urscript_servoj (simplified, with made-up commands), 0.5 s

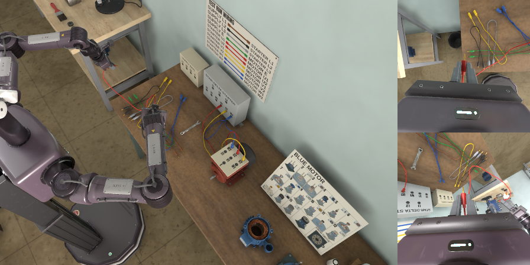R joints 99 55 -102 111 -40 3 -69, 549 -76 318, 37 58 -72, -65 72 24, 11. L joints 107 55 -103 97 -73 -8 111, 591 292 314, 39 4 -92, -31 -94 -17, 12. Torso joints 832. Base. Camera 131 -777 1520, 35 34 -87, 69 -72 0
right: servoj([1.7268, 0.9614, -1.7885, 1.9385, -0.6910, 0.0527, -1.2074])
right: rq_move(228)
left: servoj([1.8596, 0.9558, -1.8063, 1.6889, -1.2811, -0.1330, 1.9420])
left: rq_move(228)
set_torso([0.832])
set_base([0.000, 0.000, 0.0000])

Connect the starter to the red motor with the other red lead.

right: servoj([1.7189, 0.9609, -1.7843, 1.9224, -0.6686, 0.0531, -1.2274])
right: rq_move(255)
left: servoj([1.8568, 0.9573, -1.8001, 1.6660, -1.2770, -0.1369, 1.9640])
left: rq_move(255)
set_base([0.000, 0.000, 0.0001])
